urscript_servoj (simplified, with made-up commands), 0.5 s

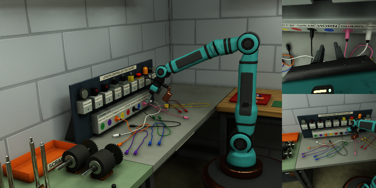R joints -18 -7 121 10 38 164, 628 209 98, 42 25 -87, 46 -89 -3, 32. Camera -695 1761 668, 64 -72 -25, -75 -65 -5
servoj([-0.3127, -0.1167, 2.1048, 0.1804, 0.6568, 2.8637])
rq_move(182)

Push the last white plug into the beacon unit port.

servoj([-0.5740, -0.0690, 2.0558, 0.1665, 0.6933, 2.8569])
